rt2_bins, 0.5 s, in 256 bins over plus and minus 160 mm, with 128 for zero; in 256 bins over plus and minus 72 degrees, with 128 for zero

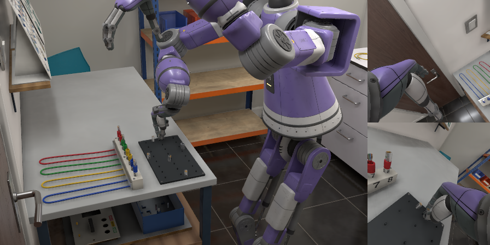R 365 -189 18, 0 0 -100, 18 -98 0, 0, tips 15 36 125, 16 57 126, 6 43 74, -10 41 66. L 536 209 497, 0 0 -100, -100 0 0, 96, tips 15 12 123, 21 -106 124, 4 -106 125, -13 -107 122. Base. Camera 765 1156 773, -31 -84 -45, -94 35 -1

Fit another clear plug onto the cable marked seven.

0 129 128 143 128 128 131 255 128 136 125 130 119 125 128 128 123 128 128 124 128 128 128 128 128 128 0 128 128 128 128 128 128 128 128 128 128 128 128 128 128 128
